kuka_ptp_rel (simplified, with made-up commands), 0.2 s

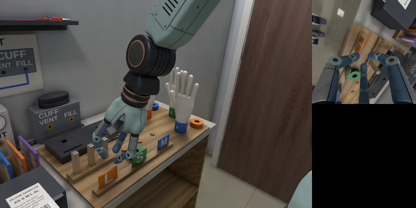R joints -5 7 133 24 17 -8, 393 68 102, 27 15 -95, 95 -17 25, 24, tips 0 -20 147, 17 9 146, -17 9 146. Torso joints 276. Camera 83 372 424, 50 -77 -40, -82 -57 7

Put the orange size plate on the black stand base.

PTP_REL {A1 -3.80, A2 1.62, A3 -1.39, A4 -15.40, A5 -0.05, A6 17.15}
GRIP(24.0)
